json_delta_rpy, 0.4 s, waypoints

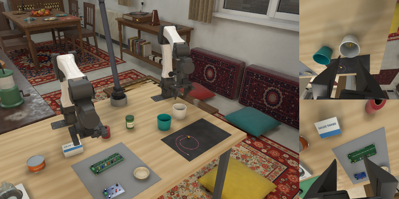R 398 -293 117, -2 2 -100, 3 100 2, 75. L 285 238 115, 25 -8 -97, 27 96 -1, 48. Camera 1204 -446 731, -77 42 -49, 48 88 0

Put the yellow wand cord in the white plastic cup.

{"right": {"position": {"x": 0.0, "y": 0.1, "z": 0.0}}, "left": {"position": {"x": -21.2, "y": 5.2, "z": 41.2}, "rotation": {"roll": -0.1, "pitch": 0.2, "yaw": -0.1}, "grip": 1.00}}
